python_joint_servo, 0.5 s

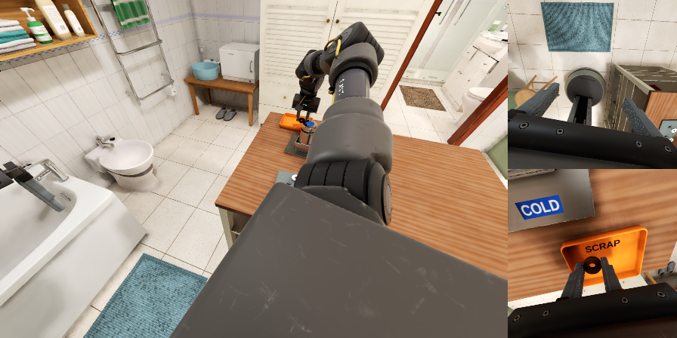R joints -32 108 -18 57 -42 28 -22, 311 -883 55, 9 -23 -97, 98 20 4, 29. L joints 151 -6 -135 100 -26 51 -158, 457 10 285, 0 0 -100, 0 -100 0, 110. Torso joints 706. Base. Head -59 46. Camera 92 -69 544, 36 -60 -72, -86 -52 0
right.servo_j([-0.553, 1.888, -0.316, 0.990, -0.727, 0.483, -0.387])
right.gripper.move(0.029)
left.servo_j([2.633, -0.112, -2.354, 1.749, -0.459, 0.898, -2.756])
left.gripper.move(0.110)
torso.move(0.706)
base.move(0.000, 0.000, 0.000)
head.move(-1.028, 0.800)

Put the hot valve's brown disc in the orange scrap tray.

right.servo_j([-0.678, 1.859, -0.228, 1.011, -0.668, 0.435, -0.340])
right.gripper.move(0.000)
left.servo_j([2.634, -0.110, -2.354, 1.752, -0.459, 0.896, -2.756])
